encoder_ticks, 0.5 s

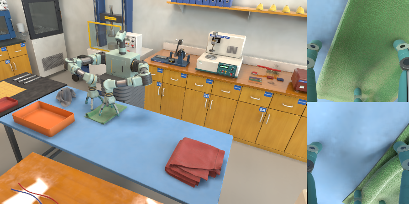R joints 97 12 -101 97 -114 95 147, 468 3 20, 0 0 -100, 3 100 0, 142, tips 0 -82 146, 71 41 146, -71 41 146. L joints 101 37 -108 107 -113 91 7, 479 172 20, 0 0 -100, 83 -56 0, 142, tips 0 82 147, 71 -41 147, -71 -41 146. Torso joints 247. Base. Camera 1631 1059 940, -79 -35 -50, -44 90 5
3148,2189,893,3152,754,3128,3718,142,0,-82,146,71,41,146,-71,41,146,3193,2466,822,3267,766,3088,2132,142,0,82,147,71,-41,147,-71,-41,146,247,0,0,2048

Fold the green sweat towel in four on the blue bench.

3141,2184,889,3147,751,3122,3709,142,0,-82,146,70,42,146,-71,41,146,3193,2465,822,3266,766,3089,2133,142,0,82,147,71,-41,147,-71,-40,147,247,0,0,2048
